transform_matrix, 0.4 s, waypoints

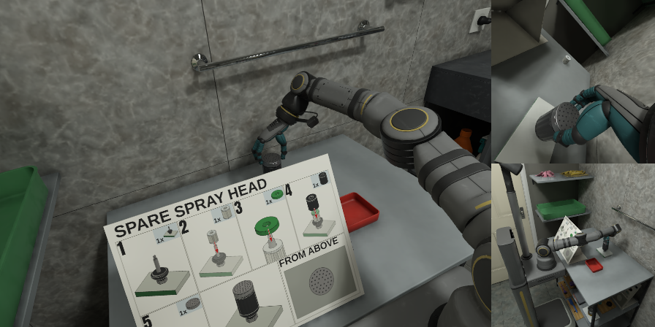R 633 39 129, 0 0 -100, 22 98 0, 52, tips 14 7 105, 18 72 106, 3 71 106. Base. Camera 9 337 575, 79 -28 -55, -39 -91 -10
matrix: -0.975 0.221 0.002 0.633 0.221 0.975 -0.001 0.039 -0.003 0.000 -1.000 0.129; gripper: 0.052; thumb: 0.014 0.007 0.105; index: 0.018 0.072 0.106; middle: 0.003 0.071 0.106
base: 0.000 0.000 0.000

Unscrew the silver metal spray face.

matrix: -0.685 0.728 -0.001 0.632 0.728 0.685 0.000 0.039 0.001 -0.001 -1.000 0.129; gripper: 0.064; thumb: 0.013 0.000 0.105; index: 0.017 0.077 0.106; middle: 0.003 0.077 0.106
